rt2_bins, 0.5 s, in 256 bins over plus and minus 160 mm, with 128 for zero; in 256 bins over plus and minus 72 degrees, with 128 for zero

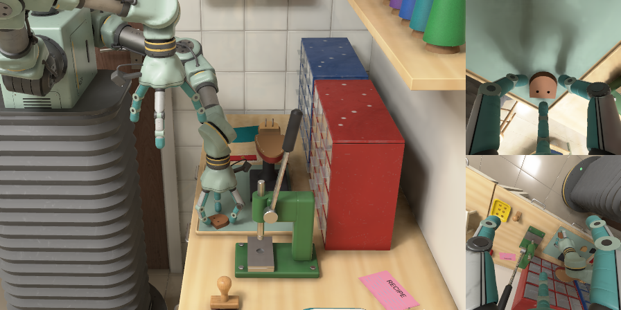R 372 -383 380, 0 0 -100, 0 100 0, 142, tips 0 -82 147, 71 41 147, -71 41 147. L 465 -181 30, 0 0 -100, 92 -38 0, 57, tips 0 36 147, 32 -18 146, -31 -18 146. Base. Camera 544 -1474 868, -3 89 -46, 100 3 -1

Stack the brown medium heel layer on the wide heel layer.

0 128 128 128 128 128 128 0 128 128 128 128 128 128 128 128 128 128 128 126 128 128 128 156 128 126 128 127 129 128 130 129 128 128 128 128
